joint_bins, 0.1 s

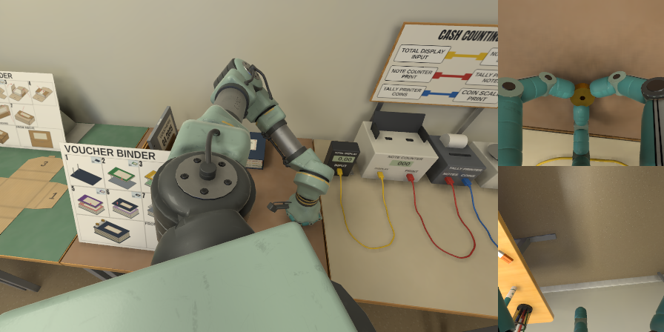R joints 38 106 -57 81 -100 88 105, 245 -708 198, 0 0 -100, 90 44 0, 142, tips 0 -101 134, 88 51 134, -88 50 134. L joints 77 71 -120 127 -142 72 153, 299 348 2, 0 1 -100, -28 96 1, 19, tips 0 19 132, 15 -8 131, -15 -8 131. Torso joints 409. Base. Head 72 47. Camera 48 74 643, 21 64 -73, 95 -32 0

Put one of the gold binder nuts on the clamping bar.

128 128 128 128 128 128 128 255 128 128 128 128 128 128 128 128 128 128 128 128 128 128 128 127 8 128 128 128 129 128 128 127 128 128 128 128 128 128 128 128
